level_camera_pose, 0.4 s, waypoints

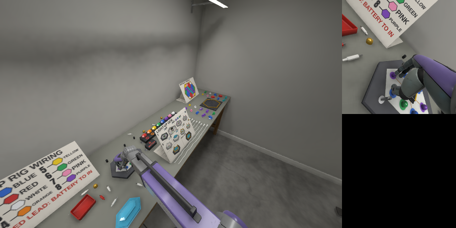R -360 787 465, -1 100 0, -93 -1 36, 27, tips 15 26 122, 23 68 123, 6 69 123, -8 31 78, -18 32 70. Base. Camera 1703, 0 57 82, 100 0 0
R410697366499600500407499536027t500500500i500500500m500500500r500500500l500500500 B500500500

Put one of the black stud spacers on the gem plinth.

R410693366500600500407500536026i501500500m500499500r500500499l500501500
